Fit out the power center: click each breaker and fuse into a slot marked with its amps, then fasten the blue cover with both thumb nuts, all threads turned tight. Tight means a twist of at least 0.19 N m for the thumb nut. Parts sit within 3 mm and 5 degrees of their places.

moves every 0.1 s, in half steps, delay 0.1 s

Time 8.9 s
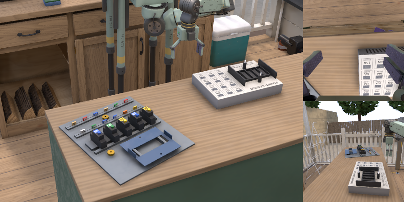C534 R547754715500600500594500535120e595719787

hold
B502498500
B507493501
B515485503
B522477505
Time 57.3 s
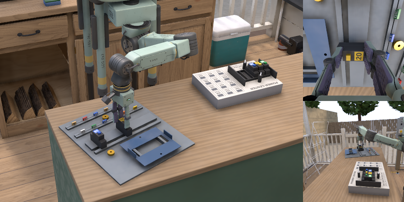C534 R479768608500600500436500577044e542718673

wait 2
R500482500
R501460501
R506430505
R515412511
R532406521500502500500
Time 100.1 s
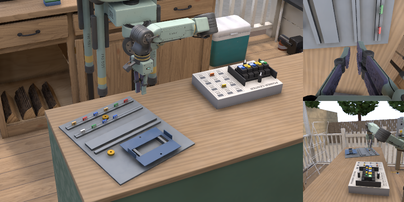C534 R495758648500600501442499581014e564712705

R411512440499494501500e438498413
R416524444499494501500e441522410
R433540455e456536427
R456552471e474534454
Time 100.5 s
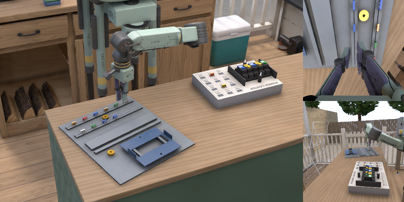C534 R476760636500600501438499578014e551713684

R481550485497498500500e492526479
R494540495e501516493
R501524499e504510498
hold
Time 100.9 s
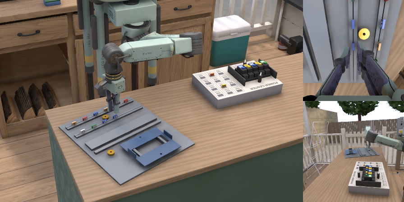C534 R470770632500600500437500577014e547719677

R500502500
hold
hold
R501510499
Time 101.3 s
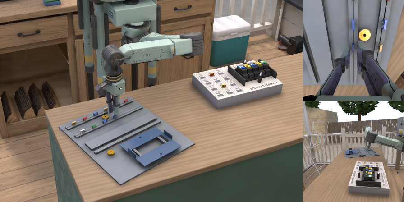C534 R470772632500600500436500577014e548720677

R501518499
R501522501
R501518501
R500510500
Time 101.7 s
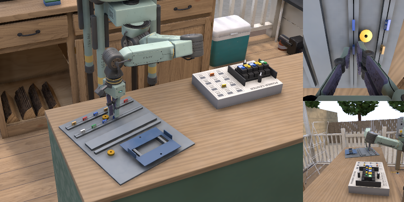C534 R470775632500600500437500577014e548721677

R499506499
hold
hold
R500500500500500500486
hold
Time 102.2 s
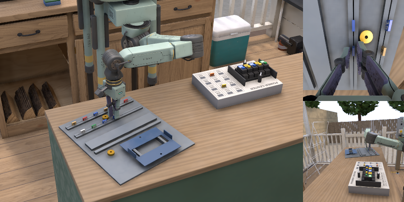C534 R470776632500600500437500577014e548722677

hold
hold
hold
hold
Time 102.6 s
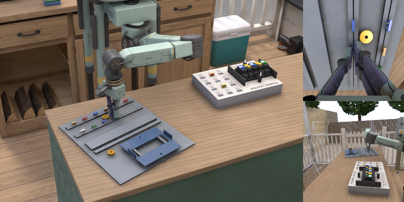C534 R470776632500600500437500577005e548722677

hold
hold
hold
hold
R501482501
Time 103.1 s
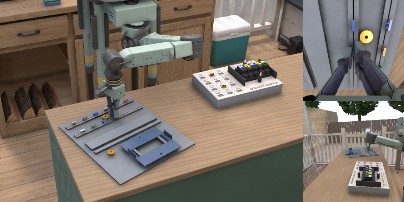C534 R470776632500600500437500577004e548722677

R504460501
R517434505
R534422510500502500500
R560428517500504500500
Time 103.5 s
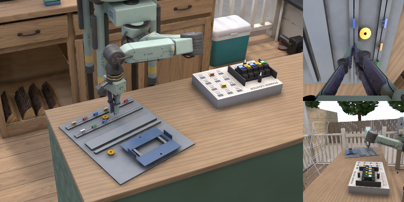C534 R472769632500600500437500577004e549718679

R586444525501504499500
R603468530503506500500
R609486532503506500500
R609498532501506499500
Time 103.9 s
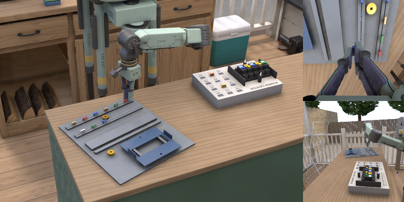C534 R488757637500600500439500579004e558716691

R610502531501506499500e553516587
R610502531501508499500e543502594
R612500532501506499500e538506592
R612500532501506499500e531502594
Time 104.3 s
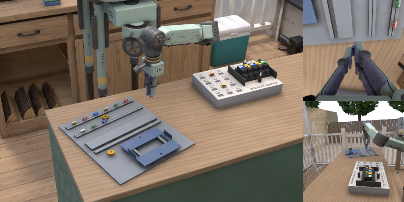C534 R510756644499600500443500582004e569720709

R610502531500506500500e521496593
R612502532500506500500e516500589
R610500531499506499500e508492586
R610500531500508497500e505496578
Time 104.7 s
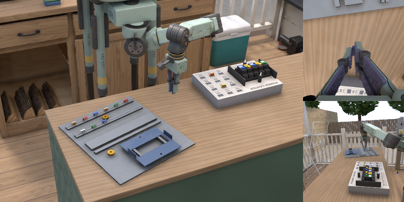C534 R533756651499600500447500585004e574720728

R609498532501506499500e504504566
R607500531501506499500e498494561
R613500531501506499500e495492558
R610500531500506497500e499506545
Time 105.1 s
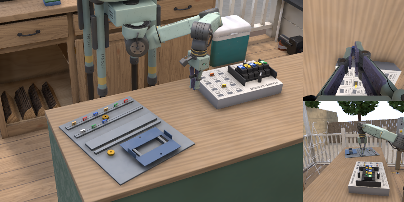C534 R556756658499600500451499587004e574720743

R610502531500506500500e503518535
R610502531500506500500e496500531
R607500531500506497500e491484527
R603502530500506497500e495492517
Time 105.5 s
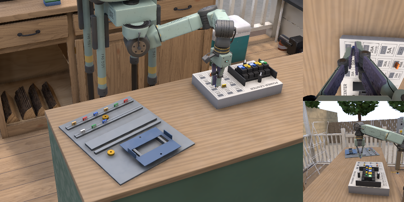C534 R580757665499600500455499589004e574721752

R596510526500506497500e502508510
R580522522500506500500e504516504
R559528516e504518504
R531528507500502497500
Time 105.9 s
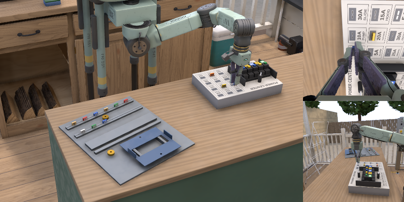C534 R599759671499600500459500591004e574721754

R511526502
R500516500
hold
hold
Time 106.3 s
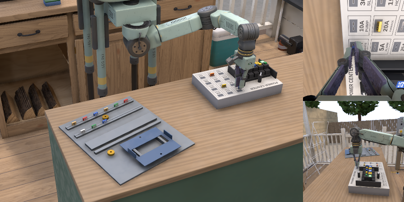C534 R604764673500600500460500591004e574724755

hold
R499502499
R499504499
R500508500
R500508500
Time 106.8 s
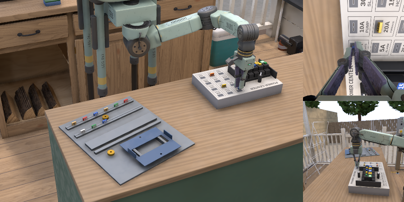C534 R603764672500600500460500591004e574724755

R500514500
R500520500
R500528500
R500536500
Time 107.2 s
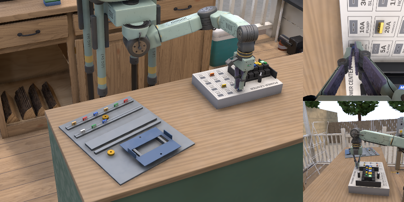C534 R603766673501600500459501591004e574725756

R501532499
R501526499
R501512499
R500500500
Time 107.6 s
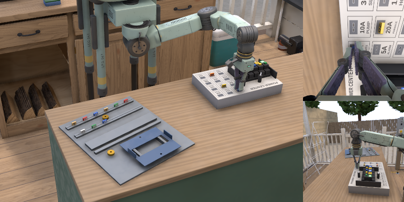C534 R603767673501600500459501591004e575726756

R500496500
hold
hold
R500496500500500500510
R500496500500500500508
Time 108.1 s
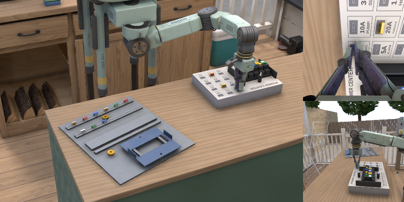C534 R603767672500600500459500591004e574726756

hold
hold
R499492499
R494476497
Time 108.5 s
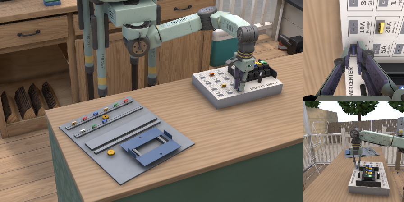C534 R603766672500600500459500591014e574725756

R476464491500498500500
R446464482
R418474474500496500500
R401484469500494500500
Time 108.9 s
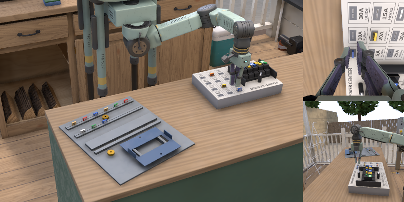C534 R596759670500600500458500591014e574722754

R394492465500494500500
R394498465500494503500
R392500466500494503500
R392500466500494503500
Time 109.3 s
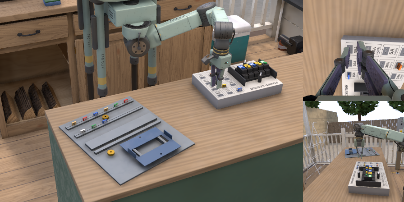C534 R574758662500600500454500589014e573718751

R394500465500494500500
R394500465
R391500465499496501500
R392500466500494503500e496492439
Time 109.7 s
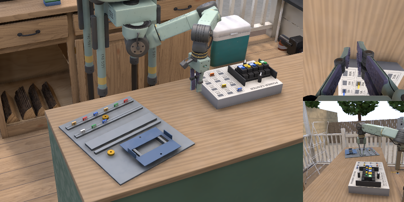C534 R552758655501600500451500587014e572713743

R394500465500494503500e497502427
R397500465499494501500e491496427
R395500466499494501500e488502421
R391500465499494501500e484506411
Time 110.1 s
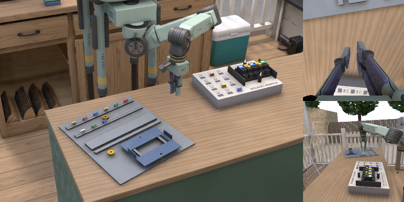C534 R530758647500600500447500585014e570712729

R394502465500494500500e475498412
R394500465500494500500e469500409
R394500467499494501500e465508408
R392500466500494503500e457502411
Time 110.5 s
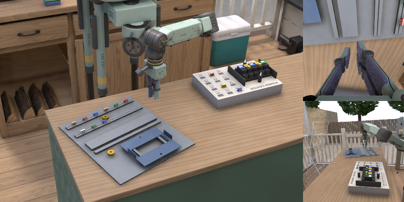C534 R507758640501600500443500582014e566711710

R394500465499494501500e450504410
R395500466499496501500e445512409
R394502465499496501500e438506413
R394504465500494500500
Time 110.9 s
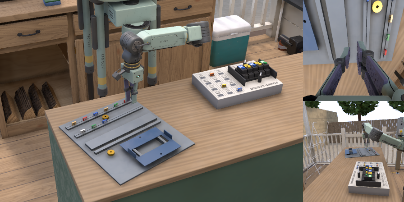C534 R485758632500600500440500580014e556713690

R397514467500494500500
R405528470499496501500
R430540476499496501500
R454550485
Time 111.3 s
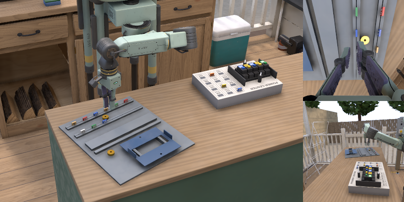C534 R465762625500600501437500578014e541712675

R478550491
R493540496
R500524500
hold
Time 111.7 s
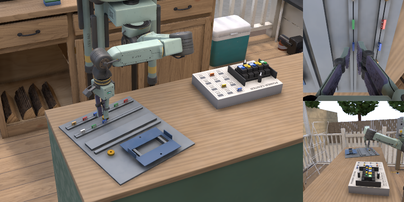C534 R460771624500600501437500577014e537715670

hold
hold
R500508500
R500518500
R501522499
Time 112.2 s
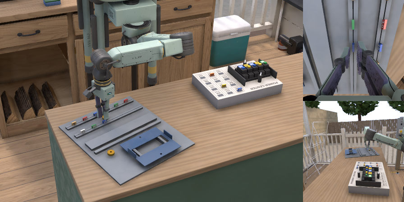C534 R460772624500600500437500577014e537716670

R501518499
R500510500
R500506500
hold
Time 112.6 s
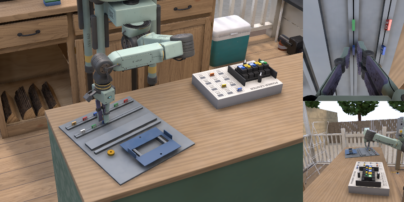C534 R460776624500600500437500577014e538718670

hold
R500500500499500499486
hold
hold
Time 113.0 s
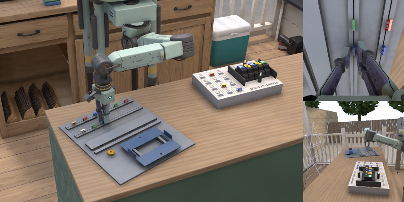C534 R460776623500600500437500577014e538718670

hold
hold
hold
hold
